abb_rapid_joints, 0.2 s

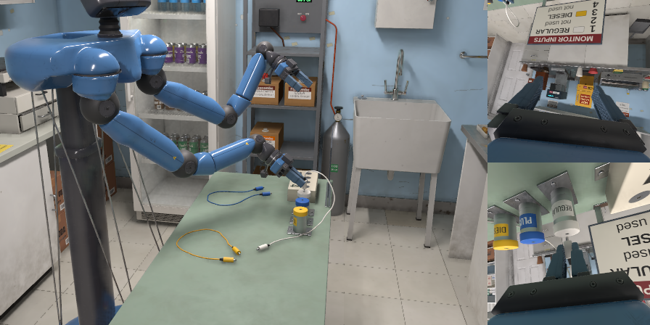R joints -48 43 56 -49 -71 65, 660 184 123, 81 -17 -56, 21 98 0, 15. L joints 40 54 97 49 -108 -26, 633 475 429, 77 -28 -57, 34 94 0, 94. Torso joints 614. Base. Camera 751 -1561 815, -17 93 -34, 98 18 1
T_ROB_R: MoveAbsJ [-47.6,42.7,56.2,-48.9,-70.9,64.5], vmax, fine, tool0;
T_ROB_R: g_MoveTo 14.6;
T_ROB_L: MoveAbsJ [40.2,54.1,97.4,48.7,-108.2,-25.6], vmax, fine, tool0;
T_ROB_L: g_MoveTo 94.0;
Set_torso [614.3];
Set_base [0.0,0.0,0.0];

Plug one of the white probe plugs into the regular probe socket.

T_ROB_R: MoveAbsJ [-47.5,42.7,55.0,-48.9,-70.1,65.5], vmax, fine, tool0;
T_ROB_R: g_MoveTo 0.0;
Set_base [0.1,-0.1,0.0];
